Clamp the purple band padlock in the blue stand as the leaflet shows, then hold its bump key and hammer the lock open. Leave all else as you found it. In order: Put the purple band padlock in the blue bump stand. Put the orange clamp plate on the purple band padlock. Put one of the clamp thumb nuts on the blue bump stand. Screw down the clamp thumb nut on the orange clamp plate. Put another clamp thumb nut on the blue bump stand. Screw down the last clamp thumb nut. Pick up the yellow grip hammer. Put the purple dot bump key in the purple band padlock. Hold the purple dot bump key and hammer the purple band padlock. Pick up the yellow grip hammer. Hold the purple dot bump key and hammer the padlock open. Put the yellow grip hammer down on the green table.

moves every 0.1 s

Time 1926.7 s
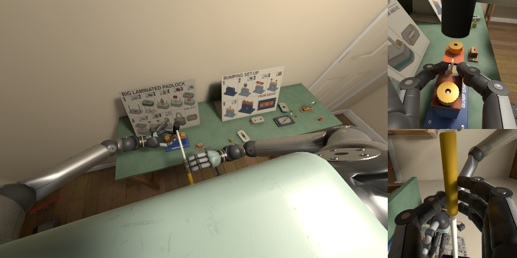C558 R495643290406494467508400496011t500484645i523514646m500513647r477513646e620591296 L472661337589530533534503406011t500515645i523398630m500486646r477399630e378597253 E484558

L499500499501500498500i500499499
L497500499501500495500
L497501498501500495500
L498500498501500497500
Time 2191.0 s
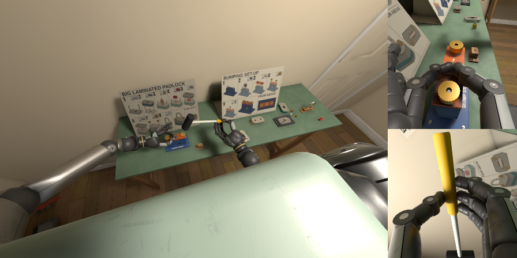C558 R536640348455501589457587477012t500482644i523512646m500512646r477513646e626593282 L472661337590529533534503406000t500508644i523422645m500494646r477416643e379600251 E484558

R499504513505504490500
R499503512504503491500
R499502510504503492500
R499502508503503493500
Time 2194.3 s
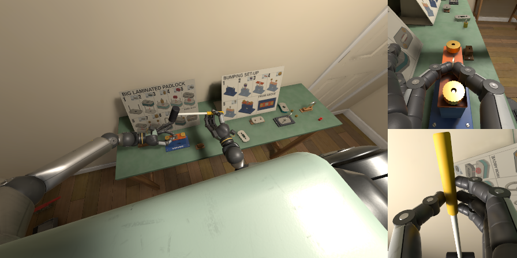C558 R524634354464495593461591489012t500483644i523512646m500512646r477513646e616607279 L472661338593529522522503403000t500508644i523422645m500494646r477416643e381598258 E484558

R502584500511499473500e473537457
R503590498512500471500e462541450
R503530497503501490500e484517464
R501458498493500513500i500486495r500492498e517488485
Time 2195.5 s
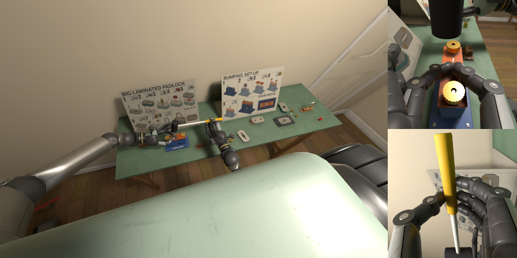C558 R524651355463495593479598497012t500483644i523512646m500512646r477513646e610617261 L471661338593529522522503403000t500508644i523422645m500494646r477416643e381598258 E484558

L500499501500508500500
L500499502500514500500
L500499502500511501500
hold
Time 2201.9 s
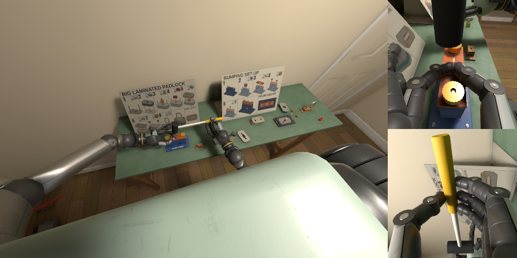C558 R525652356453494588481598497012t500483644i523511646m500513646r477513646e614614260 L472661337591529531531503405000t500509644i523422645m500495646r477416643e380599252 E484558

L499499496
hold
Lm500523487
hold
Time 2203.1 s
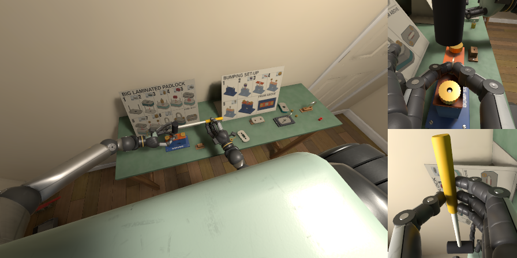C558 R525652356453494588481598497012t500483644i523511646m500513646r477513646e613614261 L471661337590529532532504405000t500508644i523422645m500494646r477416643e380600252 E484558

R500497496502499497500
R501496494504497494500
R501503496504498495500i500492497m500487494r500489496
R501512498 L500499499
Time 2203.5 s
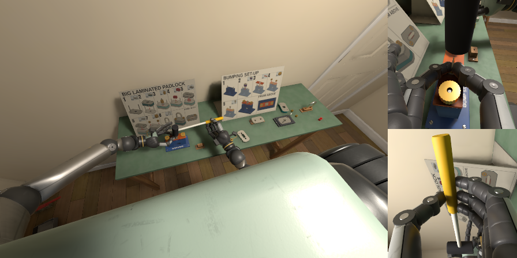C558 R525652354451494587487599500012t500483644i523511646m500513646r477513646e615612261 L471661337590529532532504405000t500508644i523422645m500494646r477416643e379600252 E484558

R500517499
R500518500
R499511503
R498504506
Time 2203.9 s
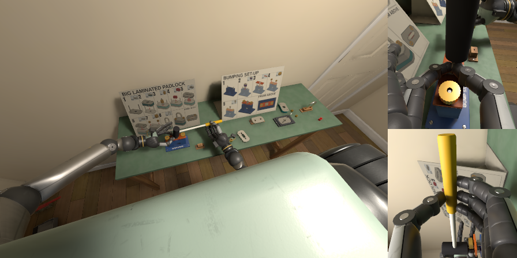C558 R525658355451493587487599501012t500483644i523513646m500513646r477511646e611616261 L472661337590529532532504405000t500508644i523422645m500494646r477416643e380600252 E484558

R498500507
R498499507i500489495r500492497
R499499504500500499500
R500499501
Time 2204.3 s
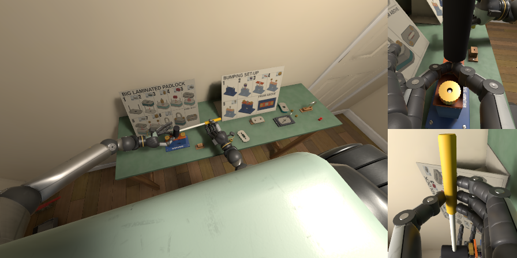C558 R525659358451493587487599501012t500483644i523513646m500512646r477511645e610616263 L472661337590529532532504405000t500508644i523422645m500494646r477416643e380600252 E484558

hold
hold
R499499503
R498499508
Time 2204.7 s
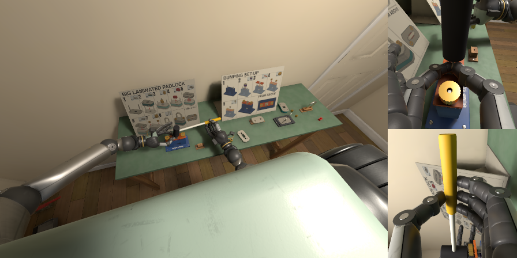C558 R524659359450493587488599501012t500483644i523513646m500512646r477511645e610616263 L471661337590529532532504405000t500508644i523422645m500494646r477416643e380600252 E484558

R497499510
R497499509
R497499509
R498499508
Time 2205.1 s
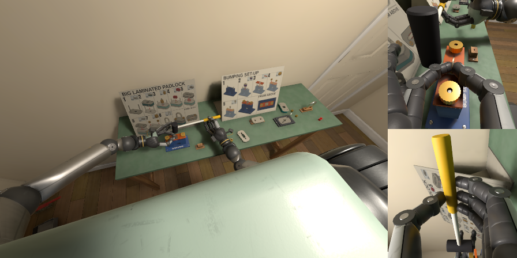C558 R523659364451494587488599501012t500483644i523511645m500512646r477513646e608617265 L472661337590529532532504405000t500508644i523422645m500494646r477416643e380600252 E484558

Ri500492497
hold
hold
R500499499
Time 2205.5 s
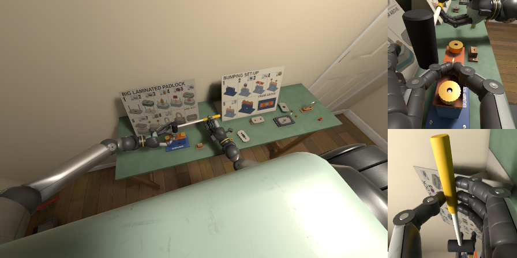C558 R523659365451494587488599501012t500483644i523511645m500513646r477513646e608618266 L472661337590529532532504405000t500508644i523422645m500494646r477416643e380600252 E484558

R500498499
R499492499500500501500
R499484499
R500474499
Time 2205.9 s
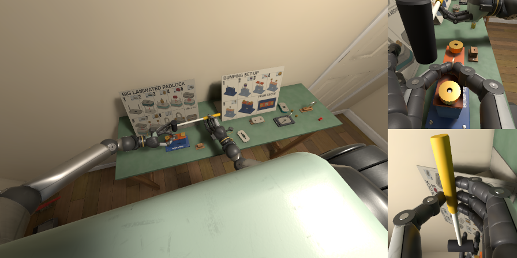C558 R523654365451493587488599501012t500483644i523511645m500513646r477513646e609617266 L472661337590529532532504405000t500508644i523422645m500494646r477416643e380600252 E484558

R500470499
R500479499
hold
hold
hold
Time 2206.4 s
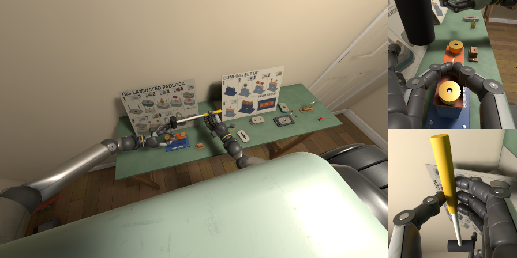C558 R523647365451494587488599501012t500483644i523511645m500513646r477513646e613613267 L472661337590529532532504405000t500508644i523422645m500494646r477416643e380600252 E484558

R500490498500500501500
R501482497
R508482493497502503500
R514488489495504506500
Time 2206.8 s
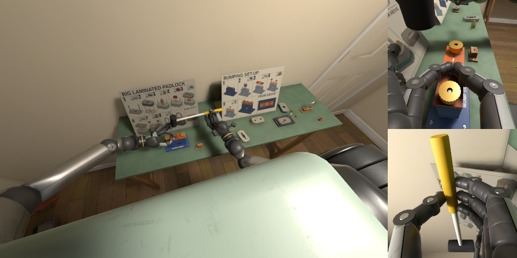C558 R524642363452494588486599499012t500483644i523511645m500513646r477513646e616610266 L472661337590529532532504405000t500508644i523422645m500494646r477416643e380600252 E484558

R517495487494505506500
R518500486494505506500
R516502488495504506500
R513502490495504505500
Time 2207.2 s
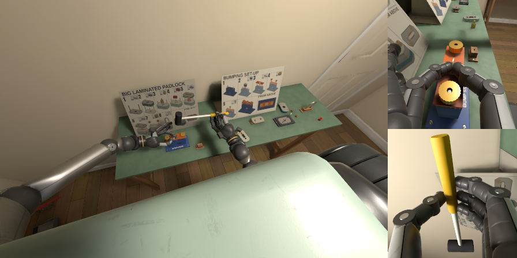C558 R532642358458499591478597491012t500483644i523511645m500513646r477513646e620607262 L471661337590529532532504405000t500508644i523422645m500494646r477416643e380600252 E484558

R510501491496503504500
R508501492497502504500
R505499493498501504500
R501497493498499505500
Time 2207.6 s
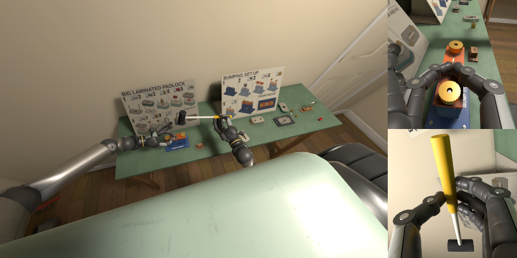C558 R536643355461501592472595487012t500483644i523511645m500513646r477513646e622605259 L471661337590529532532504405000t500508644i523422645m500494646r477416643e380600252 E484558

R500497492497498506500
R500496490497498507500
R500495488497497508500
R500495486496496509500
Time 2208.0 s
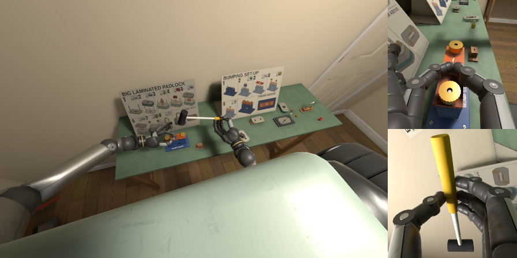C558 R536641351458502591464591482012t500483644i523511645m500513646r477513646e625602258 L471661337590529532532504405000t500508644i523422645m500494646r477416643e380600252 E484558

R501494485495496511500
R501493483494496512500i500493498m500487494r500489496
R501493482494495513500
R500493480493494515500
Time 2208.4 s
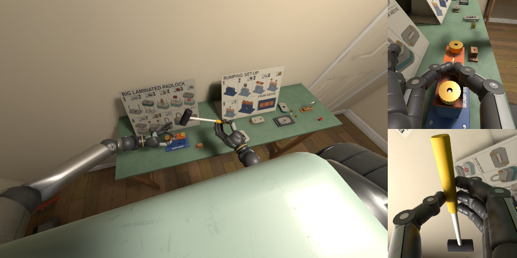C558 R536639345452502588450582471012t500483644i523511646m500513646r477513646e629596258 L471661337590529532532504405000t500508644i523422645m500494646r477416643e380600252 E484558

R501493481492494515500
R502493482492493514500
R503493484492492513500
R503494486491491512500
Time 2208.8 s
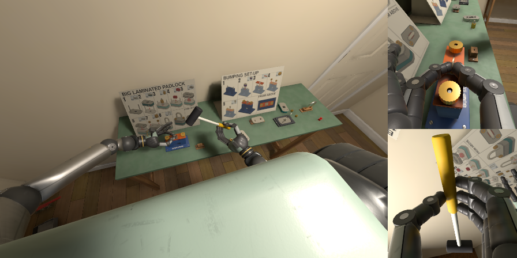C558 R537636337443501582439565456012t500483644i523512646m500513646r477513646e634588259 L471661337590529532532504405000t500508644i523422645m500494646r477416643e380600252 E484558

R503494489491490512500
R504494491491490511500
R505494491491490511500
R505494491490489511500
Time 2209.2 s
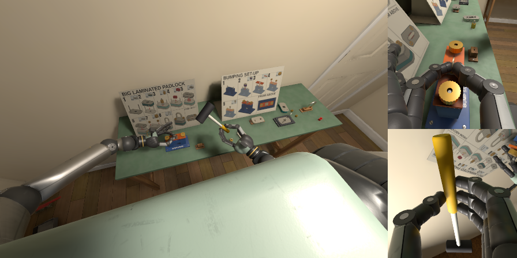C558 R539634333431502572437547439012t500483644i523512646m500513646r477513646e638577265 L471661337590529532532504405000t500508644i523422645m500494646r477416643e379600252 E484558

R505495491490489510500
R505495491490489510500
R504495492490489510500
R504495492490489509500
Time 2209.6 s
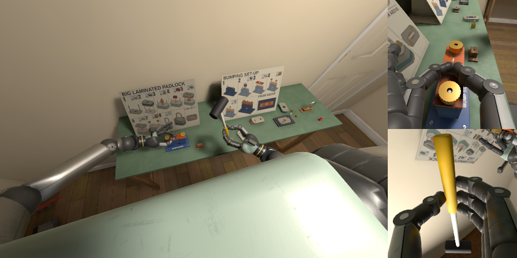C558 R541632329420501560443527423012t500483644i523512646m500513646r477512646e639568271 L471661337590529532532504405000t500508644i523422645m500494646r477416643e379600252 E484558

R504495492489489508500
R504496493489489506500
R504497494488488506500
R504497494488488505500
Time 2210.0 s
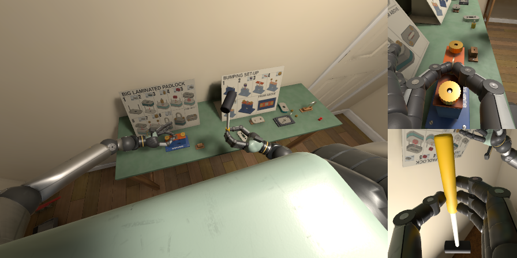C558 R543631326411501545455507411012t500483644i523512646m500512646r477512646e639561277 L471661337590529532532504405000t500508644i523422645m500494646r477416643e379600252 E484558

R504497494488488505500
R503496494488489505500
R503497494488489505500
R503497494488488505500i500491496m500486493r500492497
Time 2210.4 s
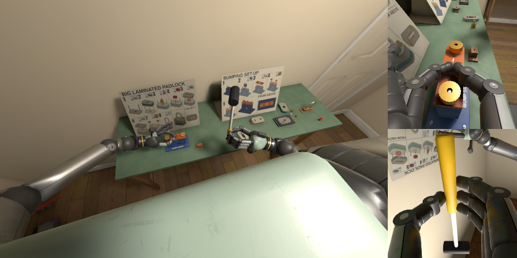C558 R544630324404501529471487405012t500483644i523512646m500512646r477512646e639557280 L471661337590529532532504405000t500508644i523422645m500494646r477416643e379600252 E484558

R503497495488488504500
R503499495487489504500
R502500494486490503500
R502501495486490502500
